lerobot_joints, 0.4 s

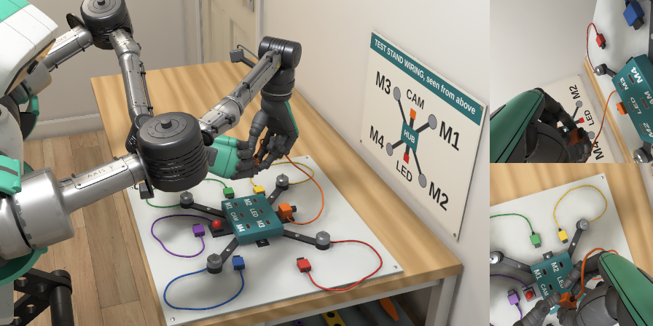R joints 111 -3 -88 42 97 -102 14, 550 24 143, -57 -34 -75, 63 41 -66, 24, tips 15 27 124, 24 67 126, 6 66 125, -10 40 66, -21 39 60. L joints 125 26 -113 126 -153 77 -146, 536 13 140, 78 45 -43, -50 87 1, 8, tips 15 -30 124, 15 -61 125, 7 -45 62, -10 -43 56, -22 -42 51. Torso joints 178. Base. Camera 211 -981 779, 26 82 -52, 95 -31 0
{"right_j1.pos": 111.4, "right_j2.pos": -2.9, "right_j3.pos": -87.7, "right_j4.pos": 42.4, "right_j5.pos": 97.1, "right_j6.pos": -102.4, "right_j7.pos": 14.0, "right_grip.pos": 25, "right_thumb_x.pos": 15.2, "right_thumb_y.pos": 27.1, "right_thumb_z.pos": 124.3, "right_index_x.pos": 23.8, "right_index_y.pos": 66.9, "right_index_z.pos": 125.6, "right_middle_x.pos": 6.0, "right_middle_y.pos": 66.0, "right_middle_z.pos": 125.4, "right_ring_x.pos": -9.8, "right_ring_y.pos": 39.9, "right_ring_z.pos": 66.3, "right_little_x.pos": -21.3, "right_little_y.pos": 39.2, "right_little_z.pos": 59.7, "left_j1.pos": 124.7, "left_j2.pos": 26.3, "left_j3.pos": -113.4, "left_j4.pos": 125.9, "left_j5.pos": -153.4, "left_j6.pos": 77.1, "left_j7.pos": -145.5, "left_grip.pos": 9, "left_thumb_x.pos": 14.6, "left_thumb_y.pos": -29.7, "left_thumb_z.pos": 124.3, "left_index_x.pos": 15.5, "left_index_y.pos": -61.0, "left_index_z.pos": 124.9, "left_middle_x.pos": 6.7, "left_middle_y.pos": -44.8, "left_middle_z.pos": 62.2, "left_ring_x.pos": -10.0, "left_ring_y.pos": -43.2, "left_ring_z.pos": 55.9, "left_little_x.pos": -21.7, "left_little_y.pos": -41.6, "left_little_z.pos": 50.9, "t1.pos": 178.1, "forward.pos": 0.0, "left.pos": 0.0, "turn_left.pos": 0.0}

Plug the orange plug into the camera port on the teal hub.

{"right_j1.pos": 111.3, "right_j2.pos": -2.5, "right_j3.pos": -87.6, "right_j4.pos": 42.6, "right_j5.pos": 97.0, "right_j6.pos": -102.5, "right_j7.pos": 13.9, "right_grip.pos": 15, "right_thumb_x.pos": 15.3, "right_thumb_y.pos": 32.2, "right_thumb_z.pos": 124.3, "right_index_x.pos": 23.8, "right_index_y.pos": 60.6, "right_index_z.pos": 125.6, "right_middle_x.pos": 6.0, "right_middle_y.pos": 61.0, "right_middle_z.pos": 125.4, "right_ring_x.pos": -9.8, "right_ring_y.pos": 40.0, "right_ring_z.pos": 66.2, "right_little_x.pos": -20.7, "right_little_y.pos": 39.1, "right_little_z.pos": 59.6, "left_j1.pos": 124.7, "left_j2.pos": 26.3, "left_j3.pos": -113.4, "left_j4.pos": 125.9, "left_j5.pos": -153.4, "left_j6.pos": 77.1, "left_j7.pos": -145.6, "left_grip.pos": 0, "left_thumb_x.pos": 14.8, "left_thumb_y.pos": -38.8, "left_thumb_z.pos": 122.2, "left_index_x.pos": 17.0, "left_index_y.pos": -51.5, "left_index_z.pos": 121.8, "left_middle_x.pos": 6.6, "left_middle_y.pos": -44.9, "left_middle_z.pos": 62.2, "left_ring_x.pos": -10.3, "left_ring_y.pos": -42.6, "left_ring_z.pos": 56.1, "left_little_x.pos": -21.3, "left_little_y.pos": -41.7, "left_little_z.pos": 51.2, "t1.pos": 178.0, "forward.pos": 0.0, "left.pos": -0.1, "turn_left.pos": 0.0}
